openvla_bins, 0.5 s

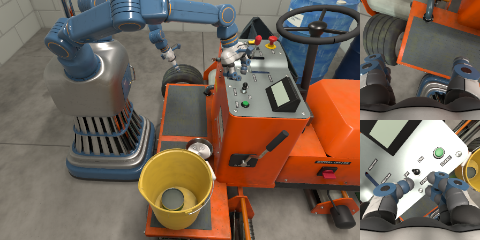R 225 -180 904, 39 78 50, -75 58 -32, 20, tips 0 -22 115, 15 21 116, -15 21 116. L -33 -358 1501, 45 52 73, 29 68 -67, 115, tips 0 72 116, 15 -71 117, -15 -70 117. Camera 1073, 0 -70 -71

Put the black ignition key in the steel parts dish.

133 126 129 127 130 127 53 128 123 131 128 132 130 128 132 130 128 128 128 128 128 128 255 128 128 128 128 128 128 128 128 128
